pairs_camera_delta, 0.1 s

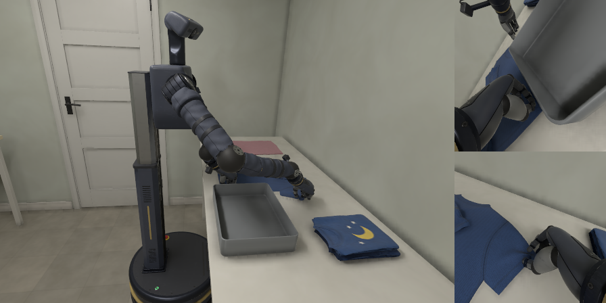R 344 209 1133, -8 74 67, 99 -1 13, 6, tips 16 32 124, 15 62 125, 6 43 74, -10 40 66, -21 39 59. L 5 186 1165, -4 86 50, -100 -4 0, 0, tips 15 -43 121, 17 -52 122, 7 -44 67, -10 -40 60, -21 -40 55. Base. Camera 592, 4 -94 -35

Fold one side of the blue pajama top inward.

R: position x=-1 y=+3 z=+1 rotation rx=-0.2 ry=-0.1 rz=+0.3 grip=-5 thumb thumb_x=-1 thumb_y=+4 thumb_z=+0 index index_x=+0 index_y=-4 index_z=+0 middle middle_x=+0 middle_y=+0 middle_z=+0 ring ring_x=+0 ring_y=+0 ring_z=+0 little little_x=+0 little_y=+0 little_z=+0 | L: position x=+3 y=+1 z=+1 rotation rx=+0.1 ry=+0.1 rz=+0.0 grip=+1 thumb thumb_x=+3 thumb_y=-20 thumb_z=-9 index index_x=+4 index_y=+19 index_z=-9 middle middle_x=+0 middle_y=+0 middle_z=-3 ring ring_x=+0 ring_y=+0 ring_z=-2 little little_x=+0 little_y=+0 little_z=-1 | base forward=+0 left=+0 turn_left=+0.0
